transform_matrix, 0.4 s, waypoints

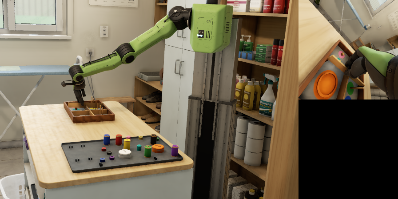R 330 -615 50, -22 19 -96, -69 -72 1, 1, tips 14 38 124, 23 53 126, 6 54 125, -11 44 55. Base. Camera 1916 624 574, -86 -44 -24, -47 88 5
matrix: 0.690 -0.689 -0.220 0.330 -0.663 -0.724 0.190 -0.615 -0.291 0.014 -0.957 0.050; gripper: 0.001; thumb: 0.014 0.038 0.124; index: 0.023 0.053 0.126; middle: 0.006 0.054 0.125; ring: -0.011 0.044 0.055
base: 0.000 0.000 0.000

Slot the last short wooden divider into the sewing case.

matrix: 0.693 -0.689 -0.213 0.330 -0.661 -0.725 0.196 -0.615 -0.289 0.005 -0.957 0.044; gripper: 0.000; thumb: 0.018 0.047 0.121; index: 0.022 0.047 0.124; middle: 0.006 0.050 0.123
